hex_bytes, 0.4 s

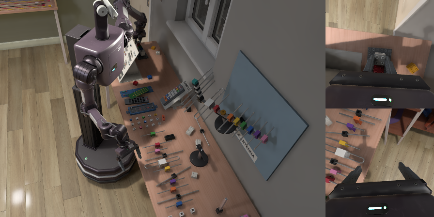R -56 1339 823, 34 88 -34, -71 0 -71, 110. L -100 1375 2078, -11 96 25, 93 0 38, 30. Base. Camera 1448, 6 73 68, 100 -9 0

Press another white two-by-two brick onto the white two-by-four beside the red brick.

8008008008008008000007EF7FD826800800800D0C800800800
